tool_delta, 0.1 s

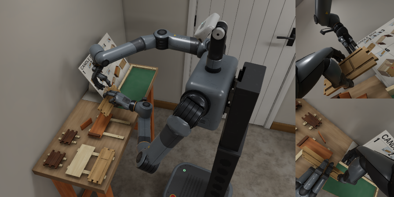R -274 961 1105, 51 85 -14, -79 53 30, 43, tips 17 17 124, 26 77 125, 6 77 124, -13 40 67. L -248 1021 1046, -80 51 31, 50 86 -12, 69, tips 16 -4 124, 28 -90 125, 6 -90 124, -14 -43 56. Base. Camera 1162, -2 70 72, 100 3 0

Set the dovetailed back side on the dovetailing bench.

R500500502500500500499t500501500i500500499m500500500r500500500 L500500500500500500485t503462494i499519499m500520497r500500500 B500500500
